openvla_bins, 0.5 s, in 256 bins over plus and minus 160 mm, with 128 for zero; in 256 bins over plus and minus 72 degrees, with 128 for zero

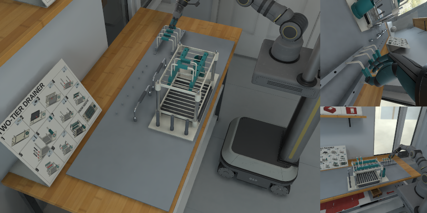R 69 -442 1797, -32 54 78, -36 69 -63, 21, tips 13 22 104, 20 57 105, 5 56 105. Base. Camera 1141, 0 -67 -74

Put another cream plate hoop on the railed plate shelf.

129 129 129 128 128 128 41 128 132 128 128 124 128 128 124 128 128 128 128
